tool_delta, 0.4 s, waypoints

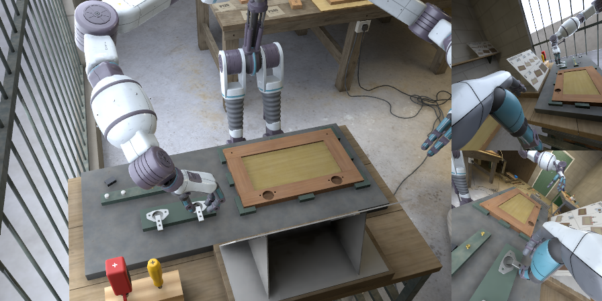R -74 978 718, 0 100 0, 96 0 27, 28, tips 21 34 153, 30 82 154, 6 82 155. L 626 887 892, -42 91 -7, 59 33 74, 119, tips 21 14 152, 30 -130 154, 6 -130 154. Base. Camera 1078, 0 72 69, 100 0 0

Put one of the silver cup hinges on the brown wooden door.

R500492535500500500501t500500500i500500500m500500500 L499501500i500500500 B500500500
